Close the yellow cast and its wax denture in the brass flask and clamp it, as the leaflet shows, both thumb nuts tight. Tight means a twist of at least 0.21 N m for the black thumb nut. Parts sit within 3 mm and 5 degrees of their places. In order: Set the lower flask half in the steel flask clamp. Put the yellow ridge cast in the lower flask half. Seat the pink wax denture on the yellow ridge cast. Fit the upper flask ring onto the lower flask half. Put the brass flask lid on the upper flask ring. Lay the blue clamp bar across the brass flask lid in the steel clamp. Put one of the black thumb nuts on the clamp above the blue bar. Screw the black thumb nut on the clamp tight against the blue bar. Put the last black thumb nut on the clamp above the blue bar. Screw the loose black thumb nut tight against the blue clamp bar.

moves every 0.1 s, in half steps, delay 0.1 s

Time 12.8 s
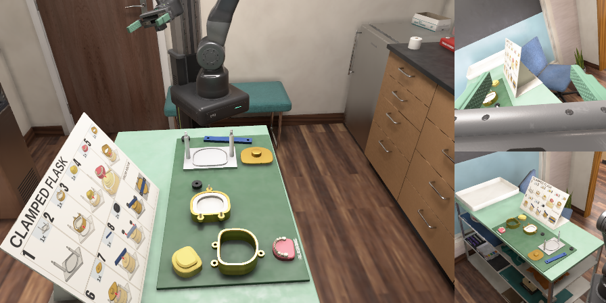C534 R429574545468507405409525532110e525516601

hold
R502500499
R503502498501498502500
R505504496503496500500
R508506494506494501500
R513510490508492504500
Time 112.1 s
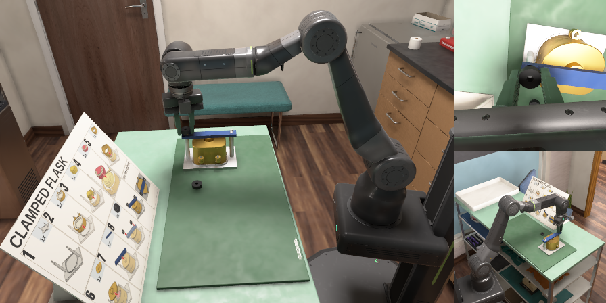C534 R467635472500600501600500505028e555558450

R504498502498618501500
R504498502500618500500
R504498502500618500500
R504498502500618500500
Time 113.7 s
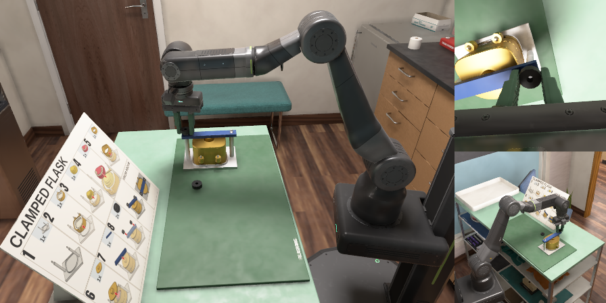C534 R467636473500600500412500548028e555558450

R502498499501618502500
R502498499501610502500
R502498499501596502500
R503498500501566502510
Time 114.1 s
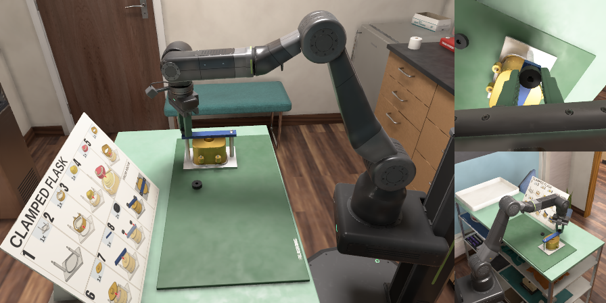C534 R467636472500600500471500596028e555558450

R503498500501530502500
hold
hold
R500498500500474500500
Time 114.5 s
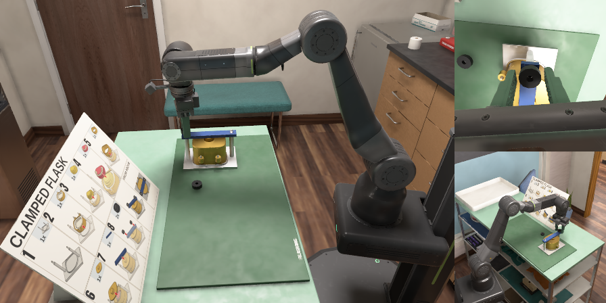C534 R467636472500600500475500597038e556558450

R500498500500426500500
R503500500500394500500
R503498500500384500500
R502498499500382500500
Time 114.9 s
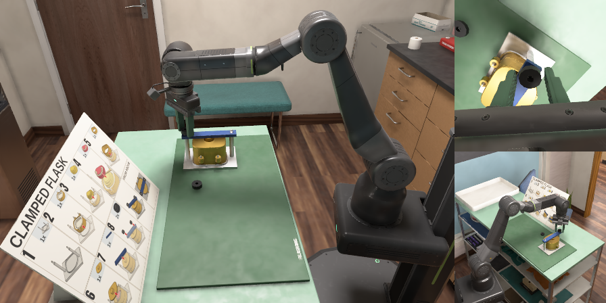C534 R467636473500600500420500560038e555558450

R502500499500382500500
R503500500500382500500
R503498500500382500500
R503498500500384500500
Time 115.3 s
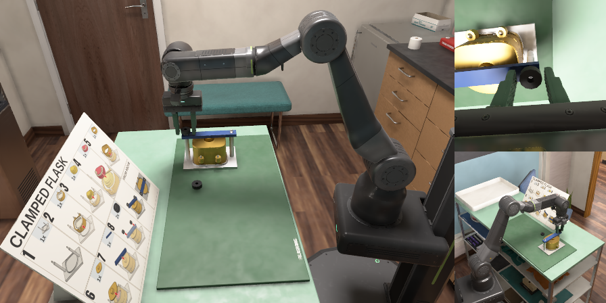C534 R467636473500600500406500465038e555558450

R502498499500384500500
R500498500500382500500
R502498499500382500500
R503498500500382500500
